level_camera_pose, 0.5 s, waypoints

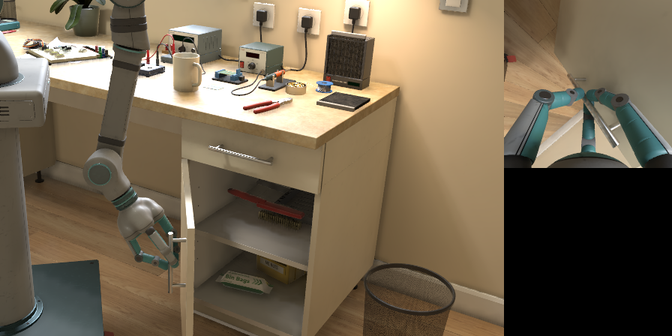R -159 801 1349, 57 82 -4, 82 -57 -7, 6, tips 0 -18 176, 7 3 177, -10 8 178. Camera 1267, 2 37 93, 100 -5 0
R460700587557582496582443493006t500500500i500500500m500500500

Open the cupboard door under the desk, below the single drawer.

R450701586557582492581442487006t500498500i502501500m499501500
